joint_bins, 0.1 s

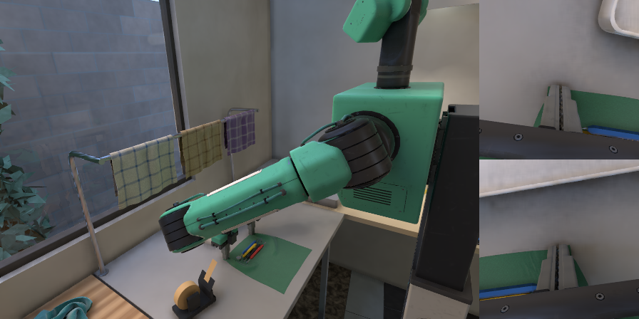R joints 30 13 -52 84 30 -93 47, 540 -59 14, 2 -1 -100, 1 -100 1, 2. L joints 62 29 -100 89 62 -66 69, 540 125 14, 3 0 -100, 1 -100 0, 2. Torso joints 792. Base. Camera -40 773 730, 56 -75 -34, -81 -58 -5

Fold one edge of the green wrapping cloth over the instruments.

126 130 126 135 123 129 132 1 128 131 127 135 118 129 136 2 128 128 128 128
